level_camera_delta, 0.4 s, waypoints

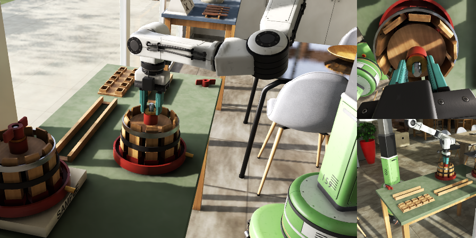R -49 523 1051, 0 100 0, -96 0 27, 38. Base. Camera 692, 3 47 88, 100 -7 0

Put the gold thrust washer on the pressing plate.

R500499500500500500514 B500500500
